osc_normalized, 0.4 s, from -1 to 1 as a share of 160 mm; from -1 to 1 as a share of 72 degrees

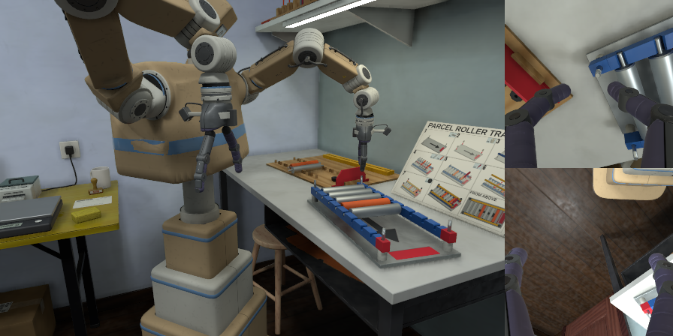R 270 -278 245, 0 0 -100, 0 100 0, 126, tips 0 -74 146, 0 74 147. L 440 382 132, -4 15 -99, 27 -95 -16, 39, tips 0 28 146, 0 -27 146. Base. Camera 640 -851 428, -45 86 -24, 89 45 -3

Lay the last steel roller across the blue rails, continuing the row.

[-0.001, -0.001, 0.000, 0.000, 0.000, 0.000, -1.00, 0.000, 0.000, 0.000, 0.000, 0.000, 0.000, -0.001, -0.001, 0.001, 0.000, 0.000, 0.000, 0.39, 0.000, 0.000, 0.000, 0.000, 0.000, 0.000, 0.067, 0.221, 0.190]
